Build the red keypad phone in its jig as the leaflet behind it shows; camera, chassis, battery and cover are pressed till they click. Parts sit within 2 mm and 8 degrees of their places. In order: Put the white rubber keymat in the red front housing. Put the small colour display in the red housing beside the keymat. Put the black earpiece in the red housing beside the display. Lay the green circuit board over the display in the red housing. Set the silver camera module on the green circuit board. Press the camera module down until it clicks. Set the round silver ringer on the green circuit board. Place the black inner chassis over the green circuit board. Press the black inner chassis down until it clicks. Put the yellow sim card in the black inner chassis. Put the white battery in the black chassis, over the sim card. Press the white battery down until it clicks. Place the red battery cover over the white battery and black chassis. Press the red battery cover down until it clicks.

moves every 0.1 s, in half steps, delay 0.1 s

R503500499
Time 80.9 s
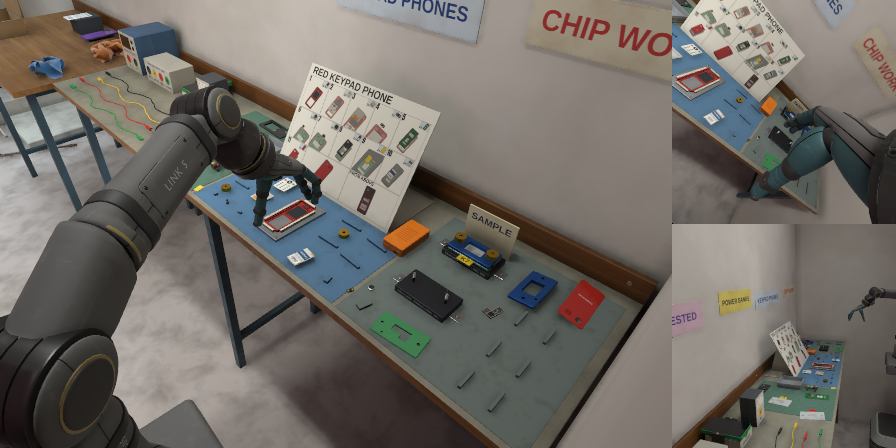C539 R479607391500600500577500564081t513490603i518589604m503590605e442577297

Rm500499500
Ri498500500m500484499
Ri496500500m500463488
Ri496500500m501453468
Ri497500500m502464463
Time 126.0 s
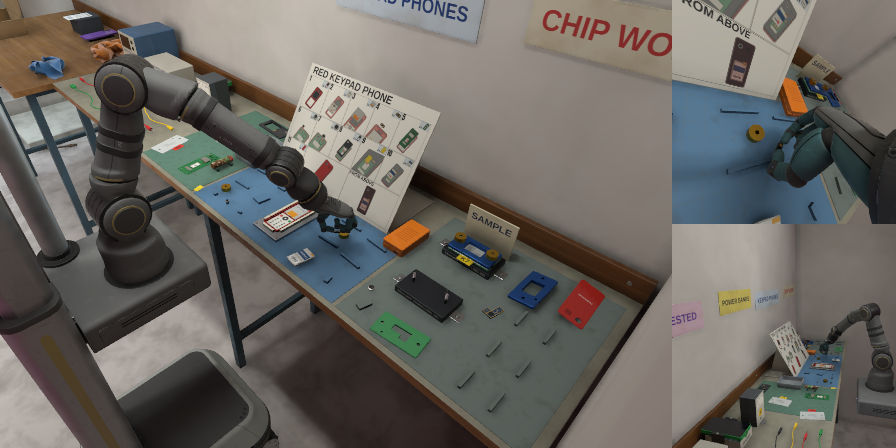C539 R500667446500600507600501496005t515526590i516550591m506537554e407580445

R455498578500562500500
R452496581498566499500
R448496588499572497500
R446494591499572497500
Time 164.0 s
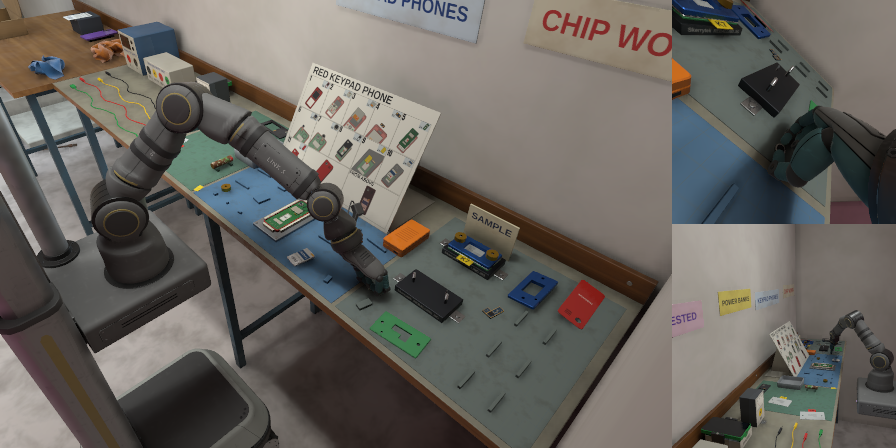C539 R518676412507599508570500428004t514526590i515549592m505537561e429593449

Rt500504499m500500497
Rt500503499i500498499
hold
hold
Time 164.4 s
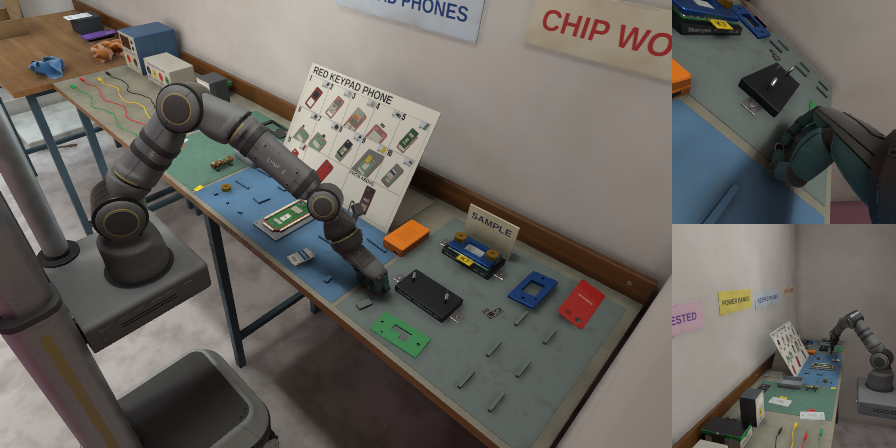C539 R518676412507599508570500428004t515526590i516549592m505537557e429593449

R500490500
R500476500
R499452502
R497434508
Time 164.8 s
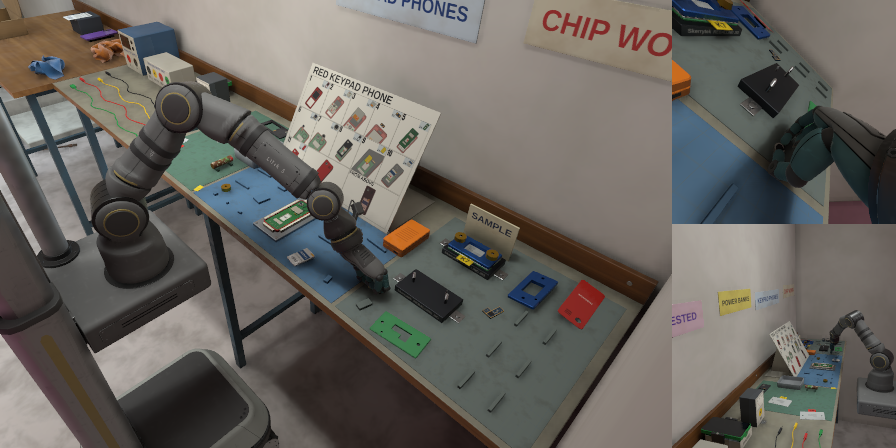C539 R518675412507599508570500428004t515526590i515549591m505537557e429593449

R486424524
R473424547
R454444575
R442470596
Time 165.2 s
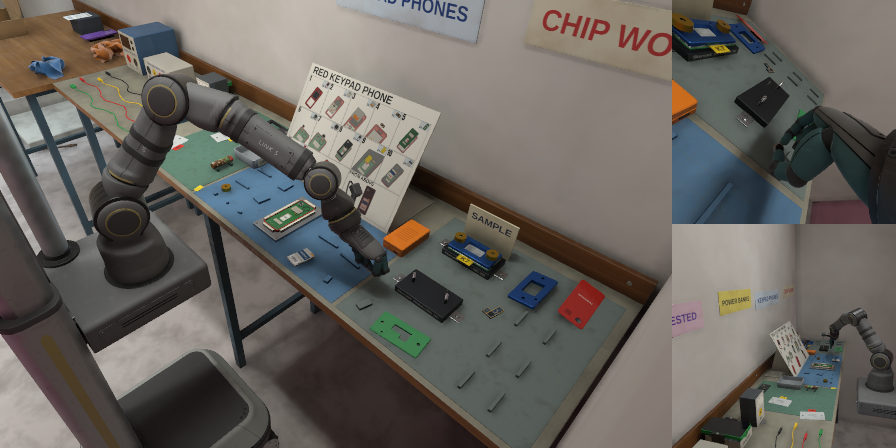C539 R516664416508599508570500429004t515526590i515549591m505537557e422588449

R435490611500500500500
R430500614
R429502616
R429502616i500497499
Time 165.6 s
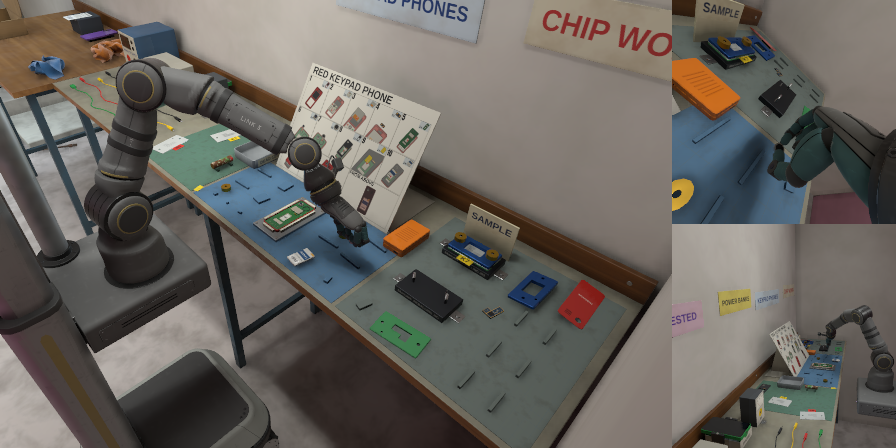C539 R508660430508599508570500428004t515526590i515549591m505537557e410583454

R431500617t500504499
R431500617m500500499
R432500616500500500500
R431502613
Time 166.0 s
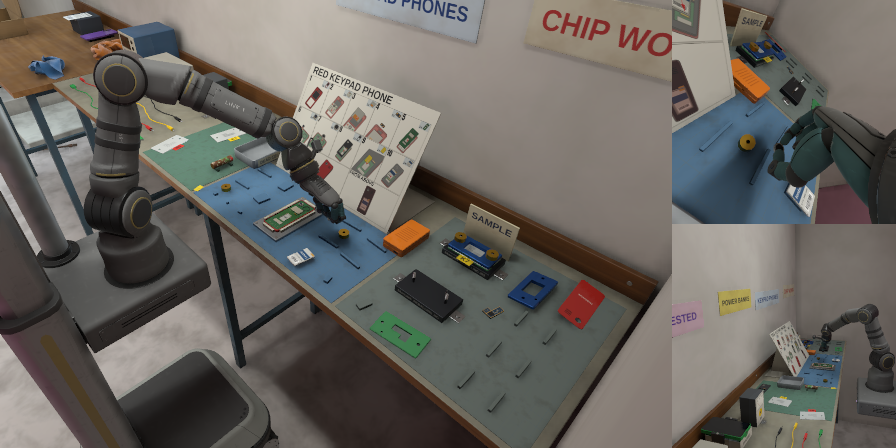C539 R495660452508599508570500428004t514526591i515549592m505537557e400581455

R439512601
R448524588t501503499
R463540562
R476548539m500500501
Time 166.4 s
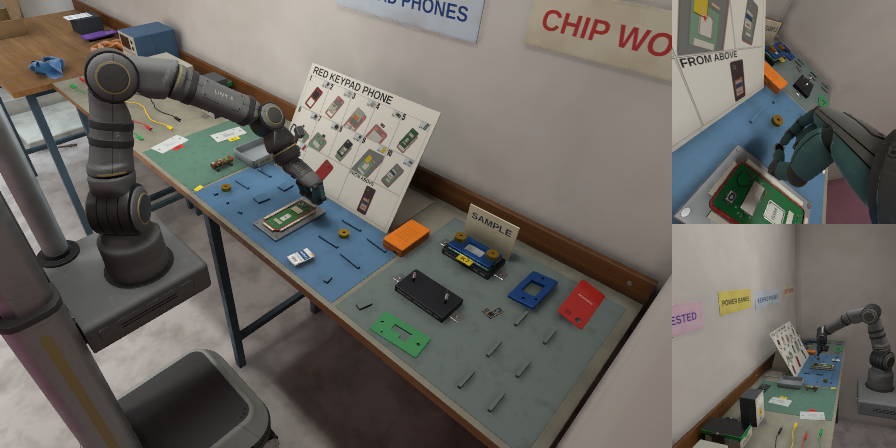C539 R485662469509599507570499428004t514526591i515549592m505537556e395580456

R488546521
R495538511
R498522506
hold
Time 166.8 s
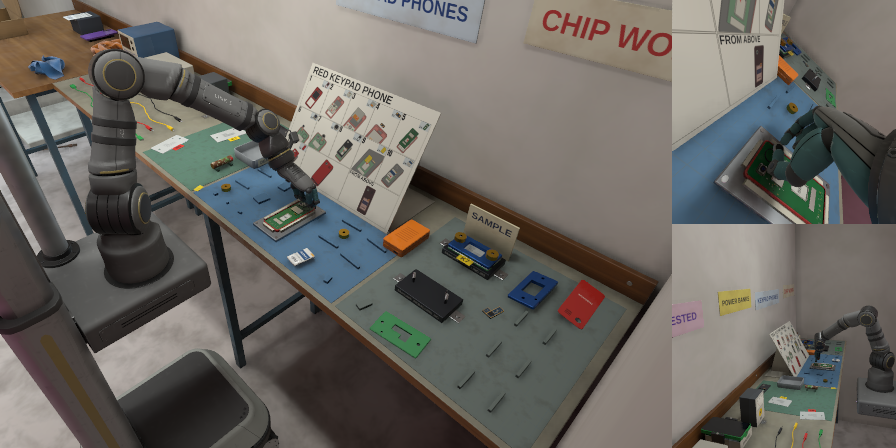C539 R481668475508599507570499428004t515526591i515549592m505537557e395583462

R500502500
hold
hold
R500504500503500499500
R498508499504500498500
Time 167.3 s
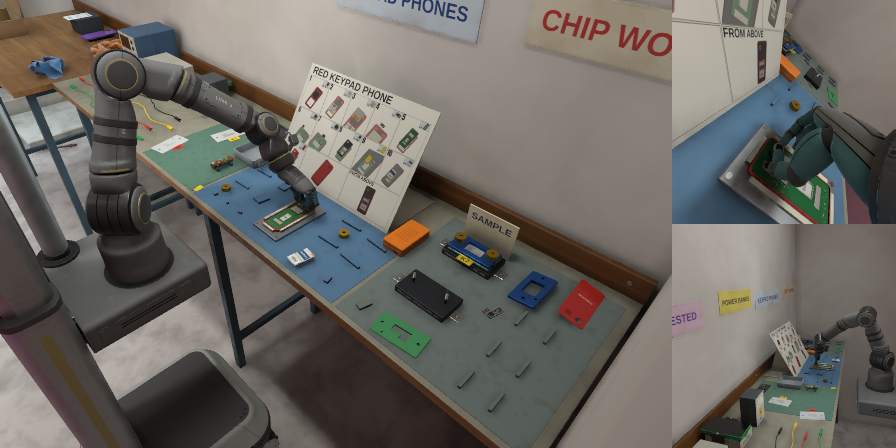C539 R481670475508599508570500428004t515526591i515549592m506537557e395583463

R498510499
R498508499
R500506500501500498500
hold
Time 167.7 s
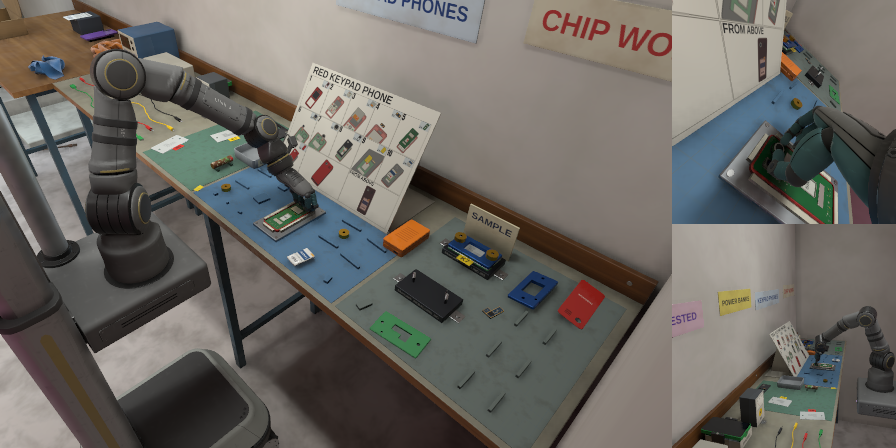C539 R481672475509599509570500428004t515526591i515549592m506537557e395583463

hold
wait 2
Rt500502499i500498499
Rt500501500i500499500
Rt500499500i500501500
